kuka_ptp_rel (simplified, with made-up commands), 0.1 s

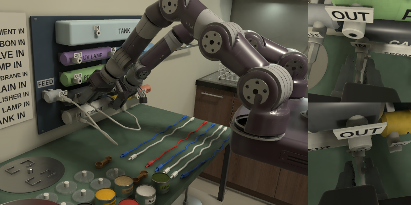R joints -20 69 -8 73 131 -22 -119, 674 -30 973, 55 -10 -83, 0 -99 12, 21. L joints -8 54 -7 92 98 -16 -101, 671 161 1046, 63 18 -75, 0 -97 -23, 21. Torso joints 798. Base. Camera -69 917 1398, 49 -81 -32, -85 -53 6

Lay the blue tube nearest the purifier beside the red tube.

R: PTP_REL {A1 0.02, A2 -4.11, A3 1.18, A4 4.45, A5 -3.84, A6 -0.20, A7 5.67}
L: PTP_REL {A1 -0.45, A2 -3.69, A3 -0.34, A4 3.58, A5 3.94, A6 -1.54, A7 -1.38}
